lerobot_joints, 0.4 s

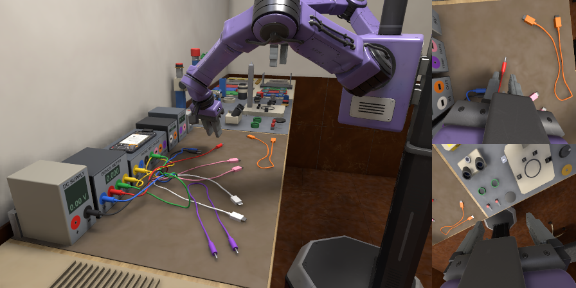R joints 139 39 61 106 94 104 -157, 447 -142 260, 0 0 -100, 0 -100 0, 94. L joints 138 49 19 101 -15 -58 -69, 497 269 70, 0 -45 -90, -100 0 0, 23. Torso joints 638. Base. Camera -35 1086 412, 50 -78 -37, -84 -54 0
{"right_j1.pos": 139.1, "right_j2.pos": 38.6, "right_j3.pos": 60.9, "right_j4.pos": 105.7, "right_j5.pos": 94.1, "right_j6.pos": 103.9, "right_j7.pos": -156.6, "right_grip.pos": 100, "left_j1.pos": 137.5, "left_j2.pos": 48.8, "left_j3.pos": 18.7, "left_j4.pos": 100.9, "left_j5.pos": -14.7, "left_j6.pos": -58.5, "left_j7.pos": -69.3, "left_grip.pos": 25, "t1.pos": 638.0, "forward.pos": 0.0, "left.pos": 0.0, "turn_left.pos": 0.0}

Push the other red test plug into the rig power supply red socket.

{"right_j1.pos": 139.1, "right_j2.pos": 38.6, "right_j3.pos": 60.9, "right_j4.pos": 105.6, "right_j5.pos": 94.2, "right_j6.pos": 103.9, "right_j7.pos": -156.6, "right_grip.pos": 100, "left_j1.pos": 134.5, "left_j2.pos": 48.8, "left_j3.pos": 20.0, "left_j4.pos": 99.8, "left_j5.pos": -14.5, "left_j6.pos": -57.5, "left_j7.pos": -71.0, "left_grip.pos": 21, "t1.pos": 638.0, "forward.pos": 0.2, "left.pos": 0.0, "turn_left.pos": 0.0}
